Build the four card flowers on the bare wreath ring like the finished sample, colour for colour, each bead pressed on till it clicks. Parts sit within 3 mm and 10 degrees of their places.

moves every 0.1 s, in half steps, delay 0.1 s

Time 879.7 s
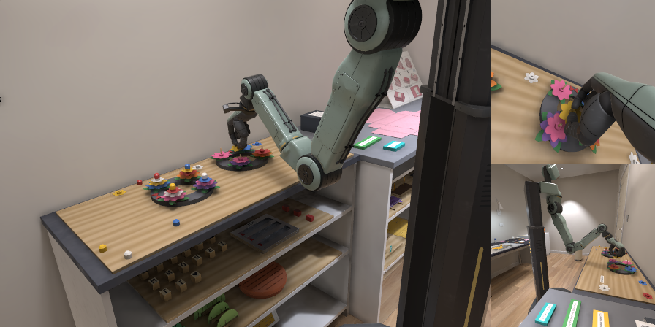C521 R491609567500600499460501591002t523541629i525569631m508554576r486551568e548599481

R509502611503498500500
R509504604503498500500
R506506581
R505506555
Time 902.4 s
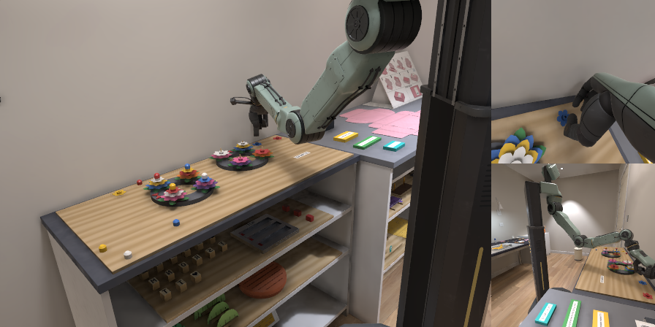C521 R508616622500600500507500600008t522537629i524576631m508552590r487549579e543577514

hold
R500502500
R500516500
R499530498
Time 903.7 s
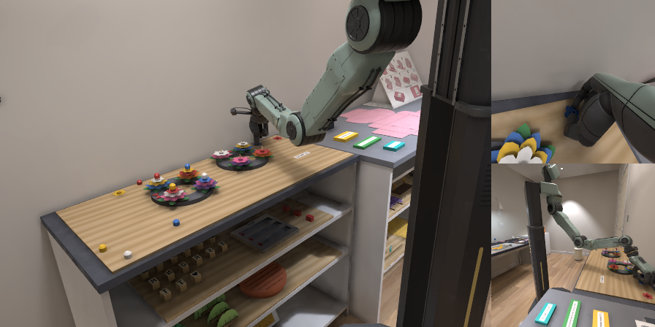C521 R508626623500600500507500600008t522537629i524576631m508552590r487549579e544579513

hold
Rt501504500i501495500
hold
Rt500499499i500498499
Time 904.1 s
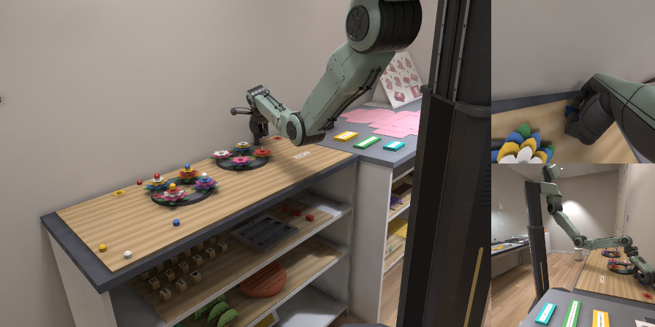C521 R508626623500600500507500600001t522541629i524570631m508552590r487549579e544579513

Rt500501498i500496498m500500498r500500498
Rt501504497i501495497m500499496r500500496
hold
Rt501506498i501495498m500500496r500500497
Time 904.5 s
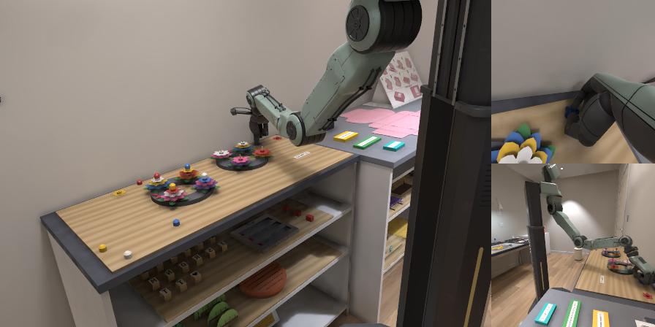C521 R508626623500600500507500600001t522540628i525568631m508552587r487549576e544579513

Rm500500496r500500497
Rm500500496r500500497
Rm500500496r500501497
R499496498t500504499i500497499m500500496r500501497
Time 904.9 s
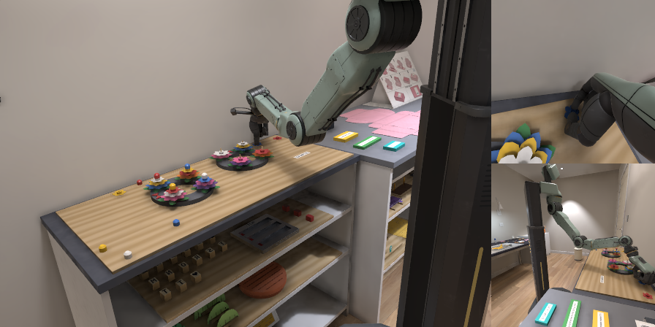C521 R508626623500600500507500600001t522540629i525568631m508552582r487549573e544579513

R500484497m500501497
R499468496t501503499m500501499r500501499
R494448477t501503498m500501501r500501501
R488436455i500498499m500500502r500500502
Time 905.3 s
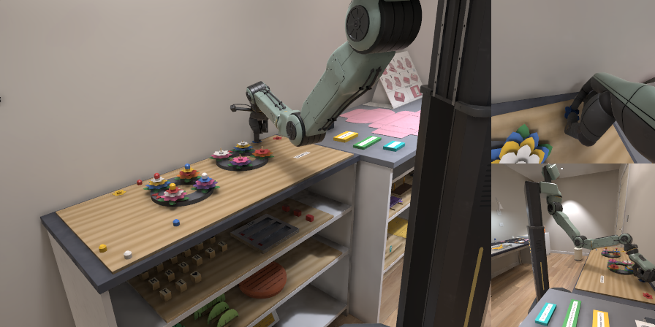C521 R508621622500600501507499600002t522540629i524568631m508553579r487550570e544579513

R482444429499502498500m500500502
R478458413t501504498i501497498
R476474402498502501500i501496498m500501500r500500499
R475486401t501505498m500501498r500501498
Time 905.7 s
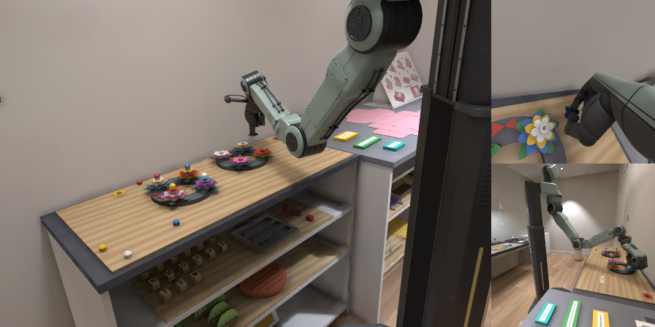C521 R504610605500600501508499600002t522540629i525569631m508553581r487550572e542585505

R475494398497502500500i501495498m500501497r500501497
R474498396t501506497m500500497r500501497
R473500399497502500500m500500497
R473502399
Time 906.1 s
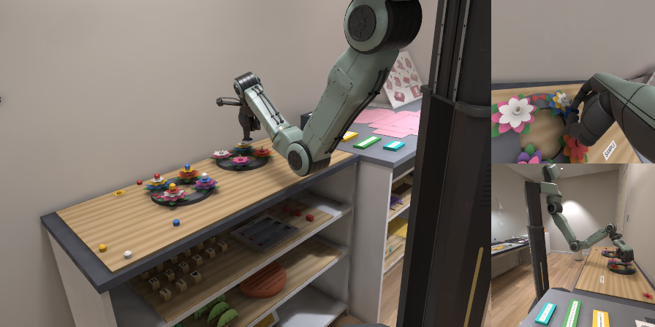C521 R499608586499600501510499600002t522540629i525568631m508554578r487551569e542593492

R475504401497502500500
R478504406
R482504425
R486506449
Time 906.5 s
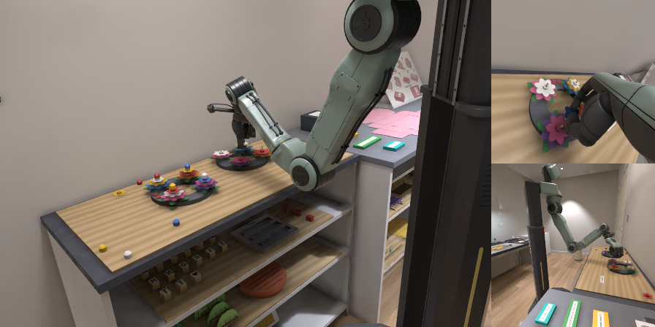C521 R493609562499600501511499599002t522540629i525568631m508554576r487551568e543599479

R493506476
R498504494497502500500
hold
hold
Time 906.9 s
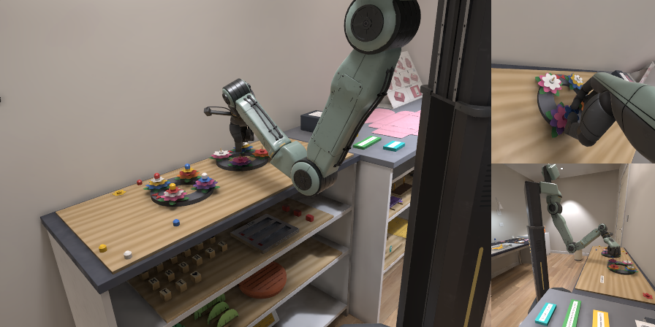C521 R492610558500600500512500599002t522540629i525568631m508554576r487551568e543600476

hold
R499502498
R499508498500502500500
R500510500
R500508500
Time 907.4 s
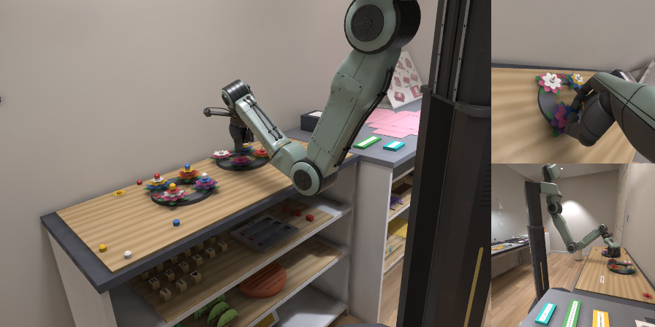C521 R492611557500600500513500599002t522540629i525568631m508554576r487551568e543600475

R500508500
R500510500
R500510500
R500510500
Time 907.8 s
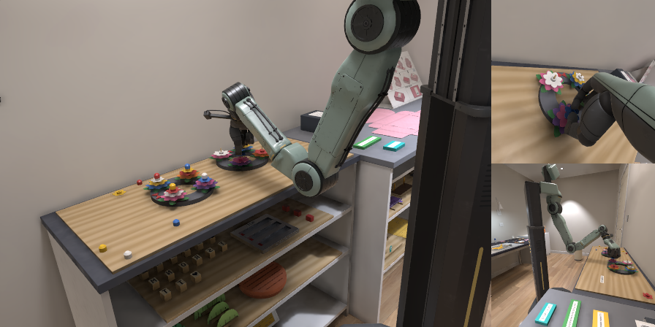C521 R492613557500600500513500599002t522540629i525568631m508554576r487551568e544600475

R500508500
R500508500
R500508500
R500508500t501504498i500496498
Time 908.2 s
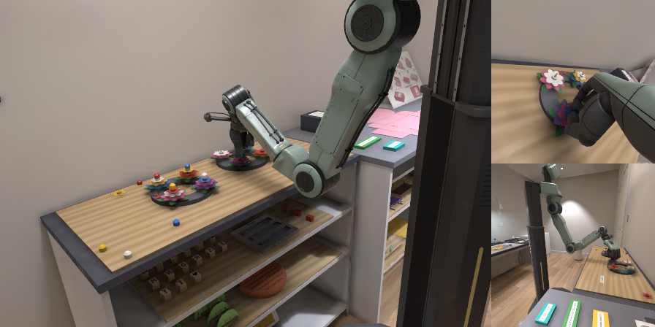C521 R492615557500600500513500599002t522540629i525568631m508554576r487551568e545601474

Rt500501499i500499499
Rt500499500i500501500
hold
Rt500499500i500502500
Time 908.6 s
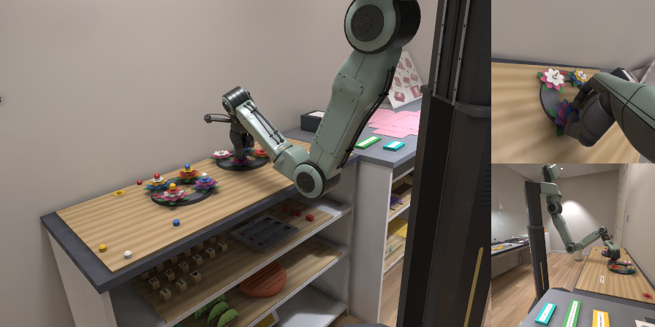C521 R492616558500600500513500599003t522539629i525569631m508554576r487551568e545601474

Rt500498500i500504500m500499503r500499502
Rt500496500i499506500m500499507r500498506
Rt500498500m500498509r500499506
Rt501500500m500500507r500499507
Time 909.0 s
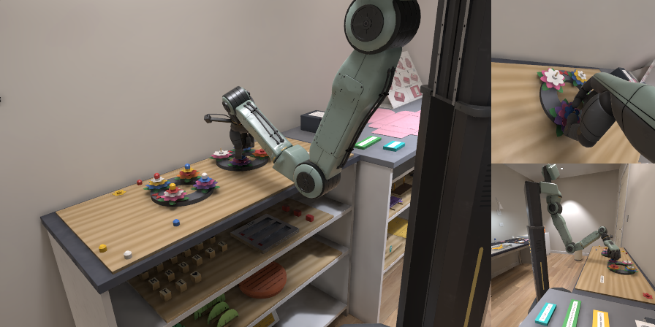C521 R492616557500600500513500599008t522537629i524574631m508552581r487549572e545601474

Rt500501500m499500506r500499506
Rt500501500
Rm500500503
Rr500500501
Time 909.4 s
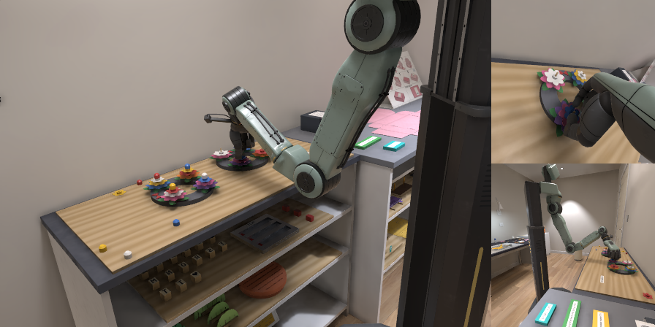C521 R492616557500600500513500599007t522537629i524576631m508552589r487548579e545601474

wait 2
R502478503
R509460516
R523466550500496500500
R540486582500494500500
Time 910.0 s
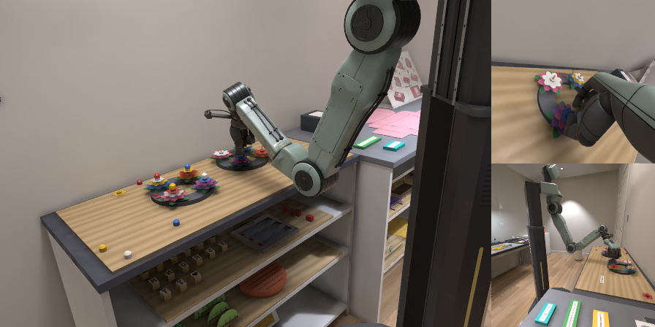C521 R493611559500600500513500599007t522538629i524576631m508552589r487548580e544600476

R549498598500492500500
R548500601500490500500
R547498599502490499500
R549498598503492500500
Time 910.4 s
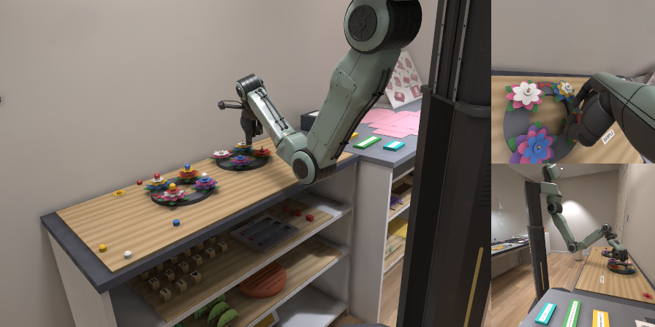C521 R502610579500600499506501600007t522538629i524576631m508552589r487548580e545596487

R549500598503490500500
R550500599503490500500
R548500601503490500500
R547500599501490502500
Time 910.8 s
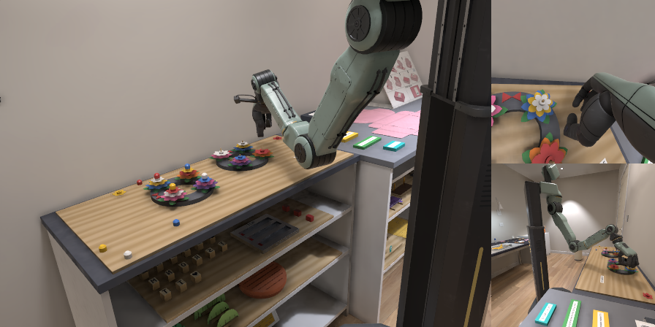C521 R511609598501600499500501600007t522538629i524576631m508552589r487548580e548590500

R549500598503490500500
R549500598503492500500
R545506593503492500500
R542512588503492500500
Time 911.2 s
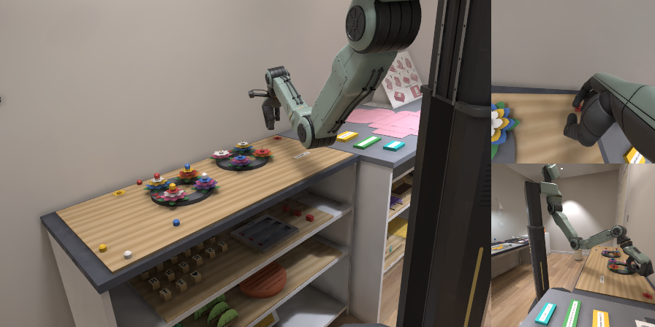C521 R523610622500600499492501600007t522538629i524576631m508552589r487548580e553580515

R534524569503494500500
R523534547503496500500
R512528524
hold
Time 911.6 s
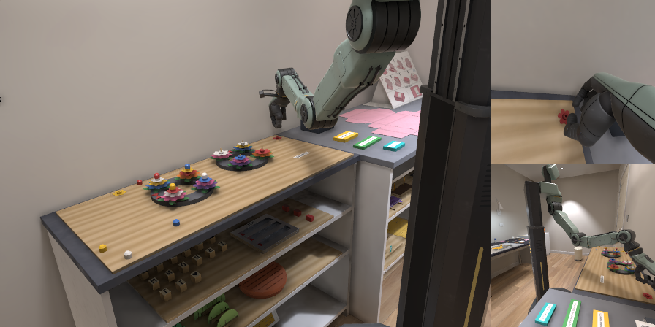C521 R530613637500600499487501599007t522538629i524576631m508552589r487548580e556569525

hold
R499502498
hold
R498508501
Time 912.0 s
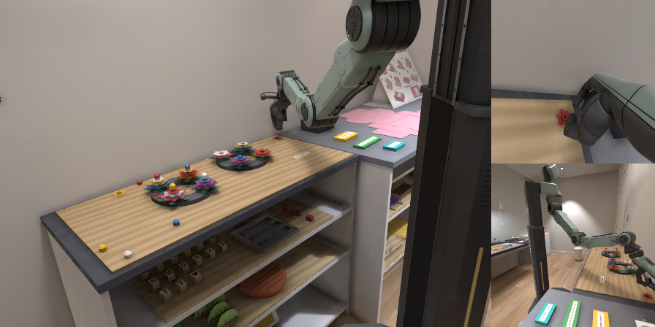C521 R531616639500600500486500599007t522538629i524576631m508552589r487548580e556569526

R497520500
R499532498
R500540500
R500538500
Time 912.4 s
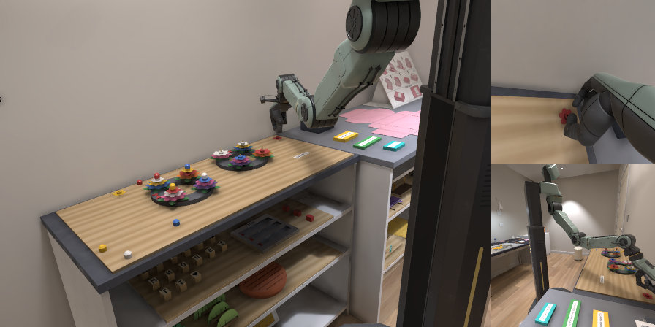C521 R531620639500600500486500599007t522538629i524576631m508552589r487548580e556570525

R500524500
R500512500
hold
hold
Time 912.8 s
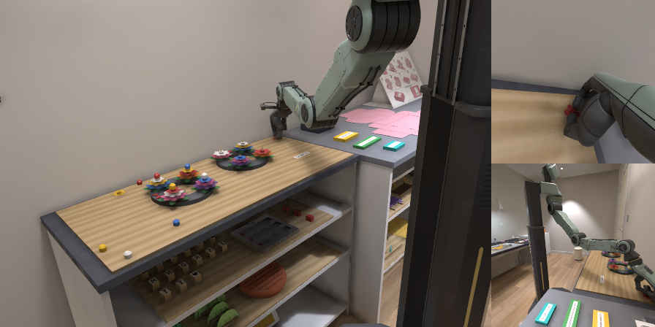C521 R531626639500600500486500599007t522538629i524576631m508552589r487548580e556570525

Ri500498499
Rt500503500i500495500
Rt500504500i500495500
Ri501495500
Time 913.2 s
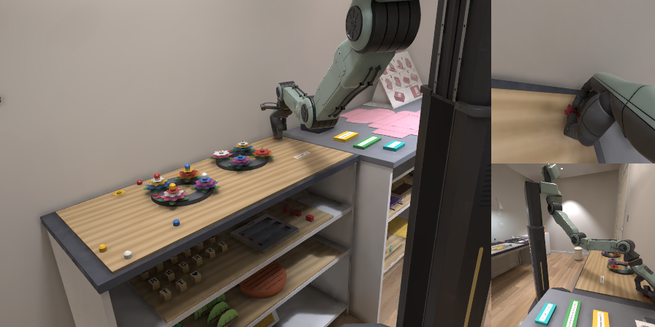C521 R531626639500600500486500599004t522539629i524572631m508552589r487548580e556570525

Rt500503500
Rt500498500i500499500
Rt500500499i500497498m500500499r500500499
Rt501503498i501495497m500500496r500500496
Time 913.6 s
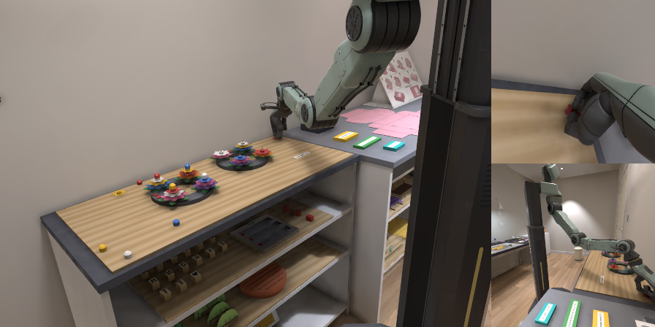C521 R531626639500600500486500599002t522540629i524570631m508552589r487548580e556570525

Rt500506497i501494497
Rt501505498i501495498m500500496r500500496
Rt500503499i500497499m500500496r500500497
Rt500502499m500500496r500500497
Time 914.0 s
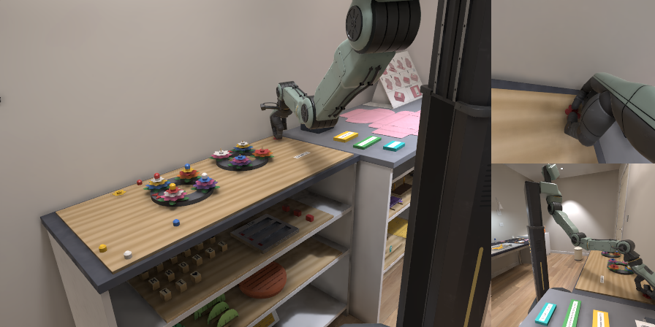C521 R531626639500600500486500599001t522540629i524569630m508552584r487549575e556570525

Rm500500497r500501497
Rm500501498
R499486498500498500500
R498468497
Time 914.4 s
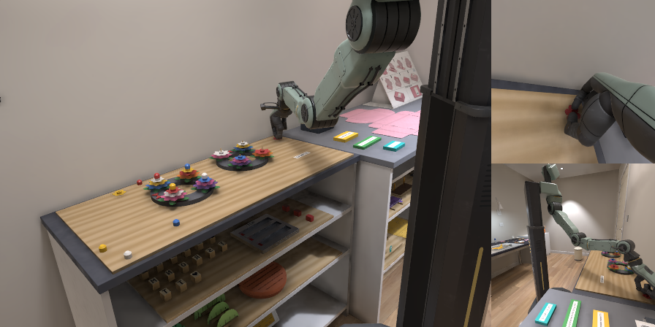C521 R531626639500600500486500599002t522540629i524569631m508553581r487549572e556570525

R484448484500496500500
R465434464500492500500
R447440445500488500500t500503499m500500501
R434458429498486501500t501504499m499500500r500501500
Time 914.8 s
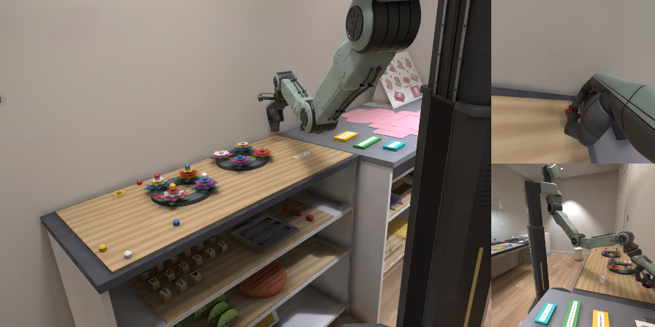C521 R526614633500600501482499598002t522540629i524569631m508553580r487550571e555572523

R426476422497486500500t501505498i501496498m500500499r500501499
R422486420499486498500m500500497r500501498
R422494420498486501500t500506498i501495498m500500497r500501497
R421498418498484501500m500501497
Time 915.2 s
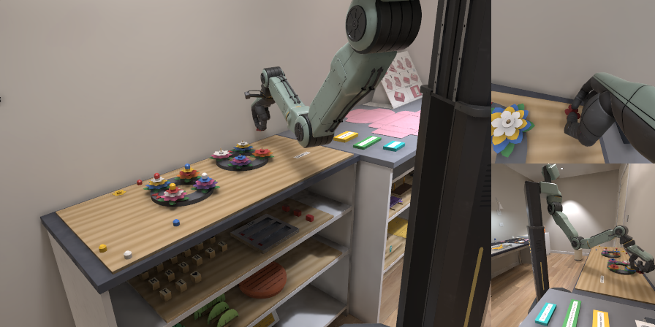C521 R510609617500600501472499596002t523540629i525569631m508553579r487551570e550580513

R421500418497484500500i501494497
R422502420497484500500t501506497
R422502420498486501500
R422500420498486501500
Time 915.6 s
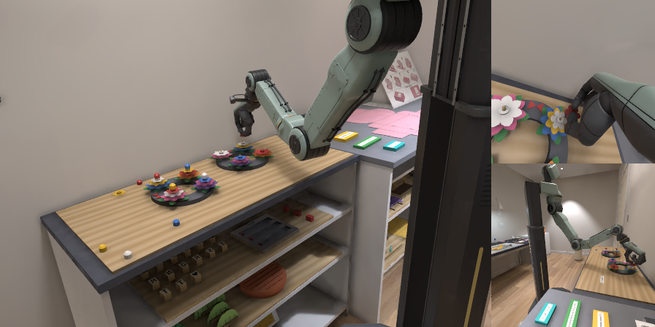C521 R493609599500600501461500592002t522540629i525569631m508554576r487551568e545586504

R422502420497486500500
R425502423500488500500
R439504437500490500500
R457504457498494501500
